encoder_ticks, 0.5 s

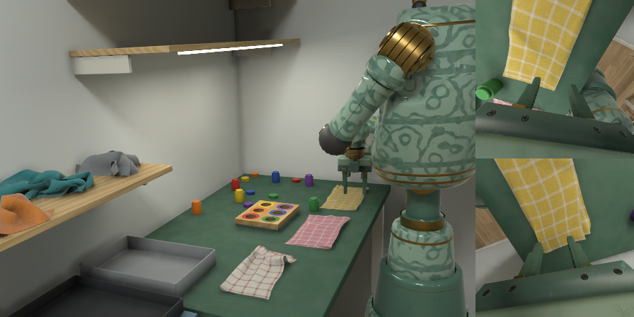R joints -14 1 11 121 139 129 43, 263 -299 68, 3 1 -100, 99 -13 3, 45. L joints 41 -9 -93 81 72 -106 45, 230 -127 61, 0 -1 -100, -99 -15 0, 52. Torso joints 460. Base. Camera -101 1443 579, 43 -87 -24, -90 -43 -5
1886,2064,2173,3419,3635,3511,2533,45,2514,1940,988,2964,2872,839,2556,52,460,0,0,2048

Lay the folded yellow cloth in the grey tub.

2043,2046,2160,3346,3534,3594,2644,45,2513,1953,1033,2975,2886,795,2762,60,459,0,0,2048
